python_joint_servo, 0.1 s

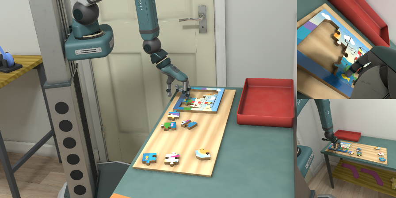R joints 33 43 133 -29 -5, 415 -216 38, -9 0 -100, 87 -49 -7, 40, tips 15 9 124, 15 84 125, 7 44 74. Torso joints 701. Camera 304 -1659 699, -1 91 -42, 99 -4 -10
arm.servo_j([0.577, 0.757, 2.324, -0.512, -0.080])
arm.gripper.move(0.040)
arm.move_thumb(0.015, 0.009, 0.124)
arm.move_index(0.015, 0.084, 0.125)
arm.move_middle(0.007, 0.044, 0.074)
torso.move(0.701)

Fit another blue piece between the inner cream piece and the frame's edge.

arm.servo_j([0.578, 0.726, 2.332, -0.481, -0.081])
arm.gripper.move(0.041)
arm.move_thumb(0.015, 0.008, 0.124)
arm.move_index(0.015, 0.085, 0.125)
arm.move_middle(0.007, 0.044, 0.073)
